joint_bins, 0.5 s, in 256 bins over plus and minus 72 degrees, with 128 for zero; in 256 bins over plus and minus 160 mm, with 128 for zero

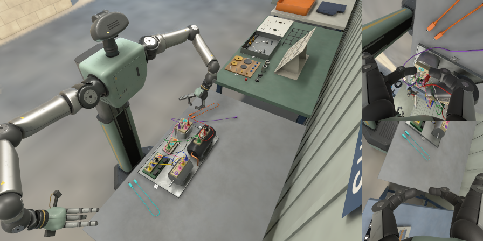R joints 21 103 -30 73 -83 49 40, 373 -614 323, 24 52 -82, 80 36 47, 22, tips 0 -20 129, 23 103 129, 0 19 131, -23 102 129. L joints 68 79 -93 110 -66 23 -44, 328 312 118, -26 -52 -81, 90 17 -39, 21, tips 0 21 129, 23 -100 131, 0 -18 131, -23 -103 129. Torso joints 821. Base. Camera 905 -640 1247, -38 54 -75, 84 55 -4

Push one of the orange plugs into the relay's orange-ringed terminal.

129 128 127 128 128 128 128 44 128 128 128 128 128 128 128 128 128 128 128 128 123 119 122 120 131 117 68 42 128 128 128 128 128 128 128 128 128 128 128 128 128 128 128 128
